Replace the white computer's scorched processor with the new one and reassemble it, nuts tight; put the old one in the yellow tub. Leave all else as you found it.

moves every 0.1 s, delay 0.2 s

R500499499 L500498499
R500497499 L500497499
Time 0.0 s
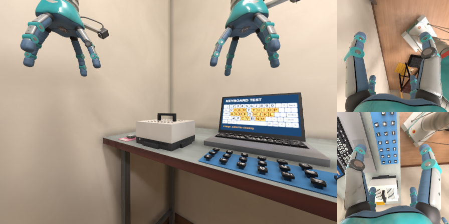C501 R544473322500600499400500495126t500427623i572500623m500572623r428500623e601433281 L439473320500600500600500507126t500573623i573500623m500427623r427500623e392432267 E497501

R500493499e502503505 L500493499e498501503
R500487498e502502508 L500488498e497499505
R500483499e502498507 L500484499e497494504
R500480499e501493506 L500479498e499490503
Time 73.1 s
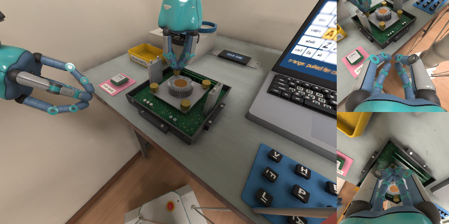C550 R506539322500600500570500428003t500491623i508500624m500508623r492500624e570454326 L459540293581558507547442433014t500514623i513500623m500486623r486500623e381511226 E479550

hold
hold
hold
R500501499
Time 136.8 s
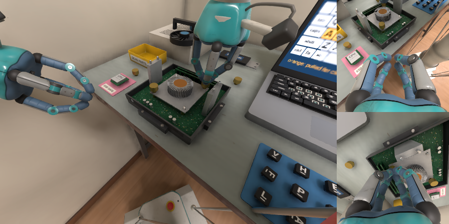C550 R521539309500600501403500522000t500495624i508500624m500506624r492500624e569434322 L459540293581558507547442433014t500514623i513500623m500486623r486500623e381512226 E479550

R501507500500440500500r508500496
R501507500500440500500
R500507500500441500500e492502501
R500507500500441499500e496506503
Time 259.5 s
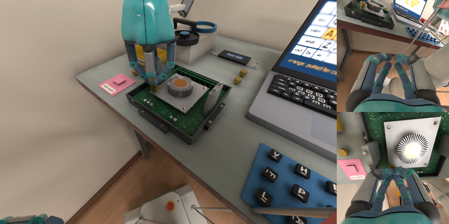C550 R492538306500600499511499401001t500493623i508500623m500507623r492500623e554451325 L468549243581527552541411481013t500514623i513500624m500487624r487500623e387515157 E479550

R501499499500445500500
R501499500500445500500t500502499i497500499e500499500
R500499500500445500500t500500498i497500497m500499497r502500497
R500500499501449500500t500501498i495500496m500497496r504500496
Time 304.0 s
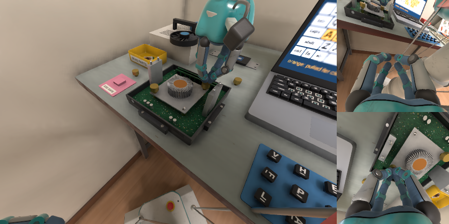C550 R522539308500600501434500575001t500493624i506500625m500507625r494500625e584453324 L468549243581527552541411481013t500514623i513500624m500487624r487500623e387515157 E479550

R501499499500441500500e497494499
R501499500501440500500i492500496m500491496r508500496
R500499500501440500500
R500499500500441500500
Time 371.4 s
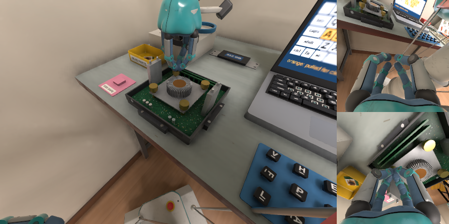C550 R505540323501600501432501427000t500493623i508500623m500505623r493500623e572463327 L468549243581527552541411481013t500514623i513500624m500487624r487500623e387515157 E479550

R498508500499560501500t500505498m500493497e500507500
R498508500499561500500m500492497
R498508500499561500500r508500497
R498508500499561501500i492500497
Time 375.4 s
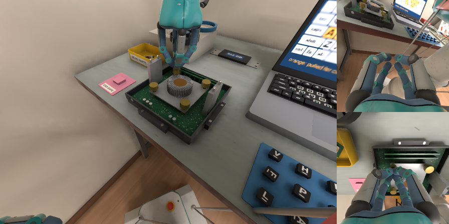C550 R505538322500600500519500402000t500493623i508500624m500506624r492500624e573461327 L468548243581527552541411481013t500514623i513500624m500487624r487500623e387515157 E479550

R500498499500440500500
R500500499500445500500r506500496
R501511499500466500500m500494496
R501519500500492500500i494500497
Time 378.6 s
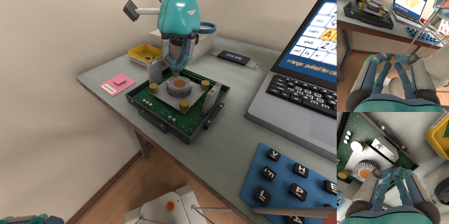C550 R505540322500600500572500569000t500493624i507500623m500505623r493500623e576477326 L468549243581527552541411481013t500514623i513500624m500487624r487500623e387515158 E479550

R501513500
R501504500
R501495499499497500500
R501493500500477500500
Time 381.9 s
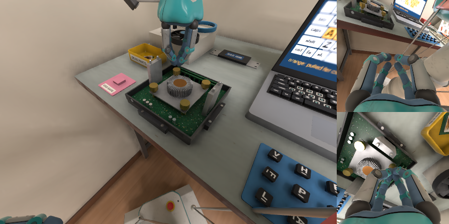C550 R506535322500600500572500570000t500493624i508500624m500506624r492500624e577477325 L468548243581527552541411481013t500514623i513500624m500487624r487500623e387515157 E479550

R507481531500476500500e507485500
R508488535501473500500e505488500
R508493537501471500500e503493500
R508497537500472500500e502496500
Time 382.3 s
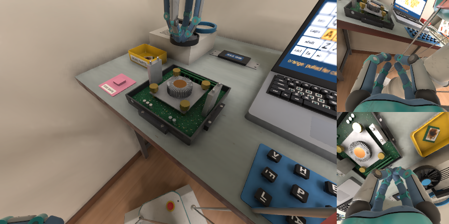C550 R508526333500600499546501589000t500493624i508500624m500506624r492500624e579470326 L468549243581527552541411481013t500514623i513500624m500487624r487500623e387515157 E479550

R508497537500474500500
R508499533501478500500i492500496m500492496
R506500527501483500500r508500496
R504502520501488500500
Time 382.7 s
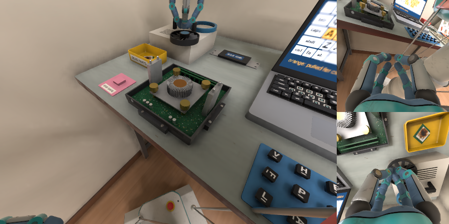C550 R512524350500600499508501600000t500493624i508500624m500506624r492500624e579467326 L468549243581527552541411481013t500514623i513500624m500487624r487500623e387515157 E479550

R503504514500492500500
R502503507500496500500i493500496m500493496
Rr507500496
hold
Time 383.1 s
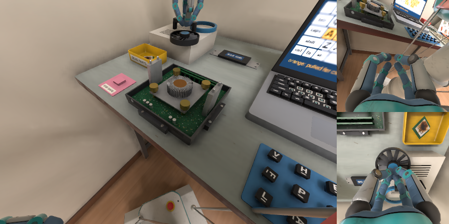C550 R513526358500600499492501600000t500493624i508500624m500506624r492500624e578468326 L468549243581527552541411481013t500514623i513500624m500487624r487500623e387515157 E479550

hold
R500501499t500504498i494500496m500494496r506500496
R500504499t500491502i508500501m500508501r492500501
R500505499t500466503i534500503m500536503r466500503
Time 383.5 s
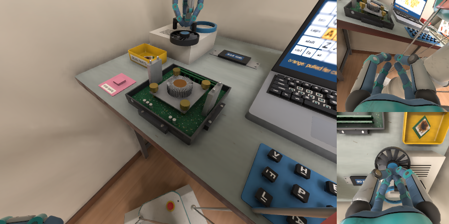C550 R513526358500600500491500600000t500493623i508500624m500506624r492500624e578468326 L468549243581527552541411481013t500514623i513500624m500487624r487500623e387515157 E479550

R500505499t500451500i550500500m500553500r449500500
R500507499t500460498i545500498m500547498r455500498
R500508499t500477496i527500496
R500507499t500491498m500512497r488500497
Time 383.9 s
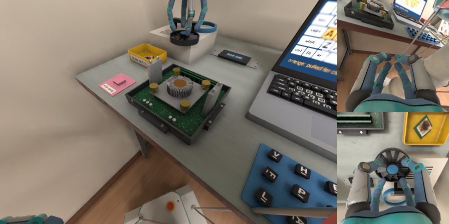C550 R513529358500600500491500600072t500455626i542500627m500541627r458500627e577469326 L468549243581527552541411481013t500514623i513500624m500487624r487500623e387515157 E479550

R500507499
R500507499m500501499r499500499
R500506500
R500504500r501500500
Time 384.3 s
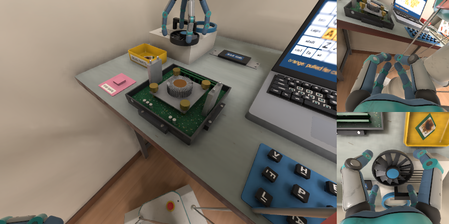C550 R513533357500600500491500600105t500441624i560500624m500560624r439500623e577471326 L468549243581527552541411481013t500514623i513500624m500487624r487500623e387515157 E479550

R500503499i499500500
R501502499
R501501500
R500500500
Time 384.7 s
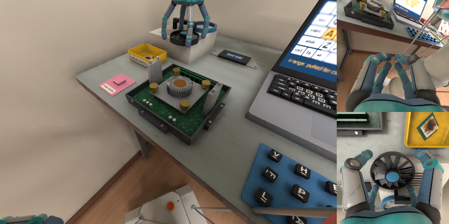C550 R513535357500600500491500600106t500441623i560500623m500560623r440500623e577473326 L468549243581527552541411481013t500514623i513500624m500487624r487500623e387515157 E479550

hold
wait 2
Rt500508500i493500500m500492500r508500500
Rt500511500i489500500m500488500r512500500
Rt500510500i489500500m500488500r512500500
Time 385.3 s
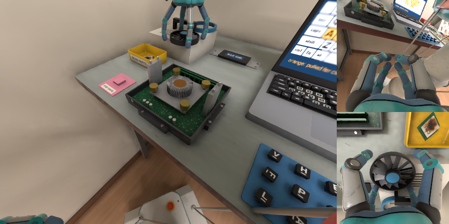C550 R513536358500600500491500600103t500442624i558500623m500559623r442500623e577473326 L468549243581527552541411481013t500514623i513500624m500487624r487500623e387515157 E479550

Rt500506500i490500500m500490500r510500500
Rt500493500i500500499m500499500r501500500
Rt500503500i487500499m500486499r514500499
Rt500514499i473500496m500472496r528500496
Rt500523497i463500492m500463491r537500491
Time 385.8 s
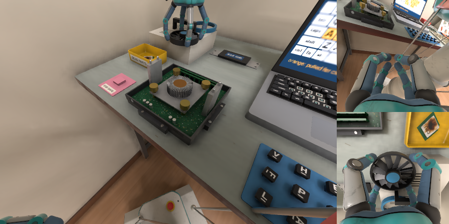C550 R513536358500600500491500600088t500449624i551500623m500551623r450500623e577473326 L468549243581527552541411481013t500514623i513500624m500487624r487500623e387515157 E479550

hold
Rr536500491
R500496499
R500490499
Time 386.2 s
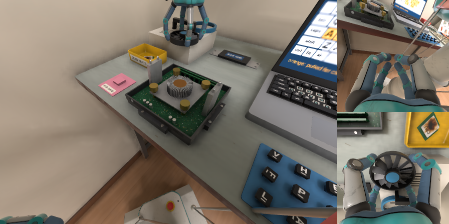C550 R513536358500600500491500600084t500450623i549500623m500548623r451500623e577473326 L468549243581527552541411481013t500514623i513500624m500487624r487500623e387515157 E479550

R500486493501501500500
R499486484501502500500
R498488474500503500500
R496492465499504500500
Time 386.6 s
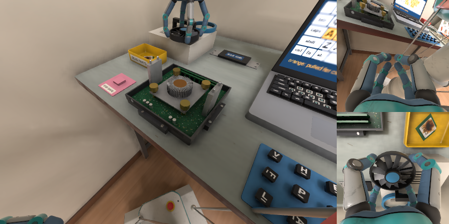C550 R513533356500600500492500600084t500450623i549500623m500548623r451500623e578472326 L468549243581527552541411481013t500514623i513500624m500487624r487500623e387515157 E479550

R496495458499506500500e507496499
R495496452500508500500
R494496448500509500500
R494498447499509500500
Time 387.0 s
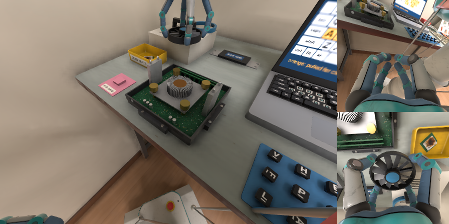C550 R511529340500600500500500600084t500450623i549500623m500548623r451500623e581470325 L468549243581527552541411481013t500514623i513500624m500487624r487500623e387515157 E479550

R495499451499508500500
R495501456500506500500
R496505464500505500500
R497509473499504500500
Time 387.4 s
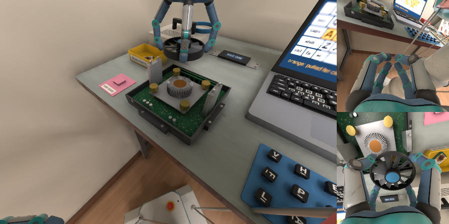C550 R508529320500600500511500599084t500450623i549500623m500548623r451500623e580471326 L468549243581527552541411481013t500514623i513500624m500487624r487500623e387515157 E479550

R498511483
R499512491500501500500
R500509496500501500500
hold
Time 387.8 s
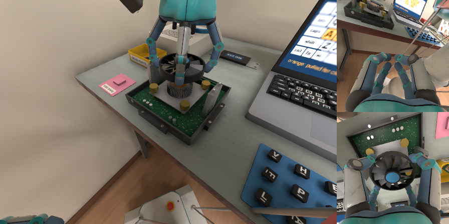C550 R507533308500600500517500599084t500450623i549500623m500548623r451500623e576475326 L468549243581527552541411481013t500514623i513500624m500487624r487500623e387515157 E479550

hold
hold
R500502501
R499506502
R499506501i464501491r536501491
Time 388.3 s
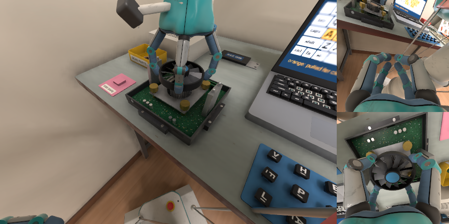C550 R507535307500600500517500598084t500450623i549500623m500548623r451500623e576477325 L468549243581527552541411481013t500514623i513500624m500487624r487500623e387515157 E479550

R500505500i464501491r536501491
R500504499i464501491r536501491
R500503499i464501491r536501491
Ri465501491r536501491
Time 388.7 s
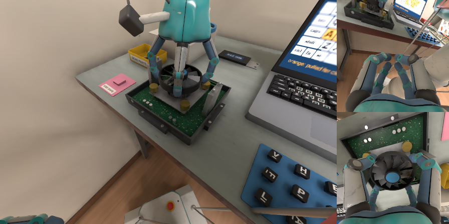C550 R507538308500600500517500598084t500450623i549500623m500548623r451500623e576478325 L468549243581527552541411481013t500514623i513500624m500487624r487500623e387515157 E479550

Ri465502491r536502491
Ri465502491r536502491
Ri465502492r536502491
Rt500525496i458502487m500459487r543502487
R500501500t500539489i443501473m500444472r557501472
R500503500t500541487i442501470m500443470r558501470
R500504500i442501470m500443470r559501469
R500506500i442501470r558501469
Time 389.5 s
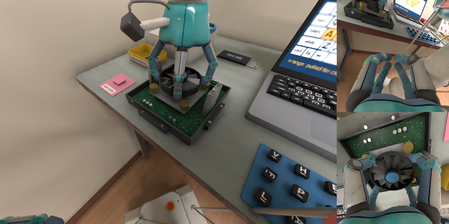C550 R507540307500600500517500598083t500451623i548500623m500547623r452500623e576479325 L468549243581527552541411481013t500514623i513500624m500487624r487500623e387515157 E479550

R500508500i442501470r559501469
R500510500i442501470r559501470
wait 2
R500511500
R500512500
R500514500
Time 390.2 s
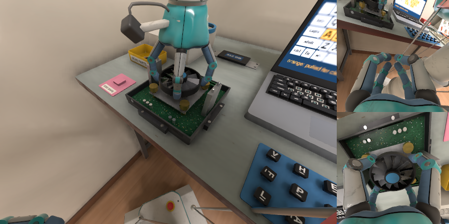C550 R506540308500600500517500599083t500451623i548500623m500547623r452500623e576480325 L468549243581527552541411481013t500514623i513500624m500487624r487500623e387515157 E479550

R500514500
R500514500
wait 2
R500509500
R500504500
R500500500e500496501
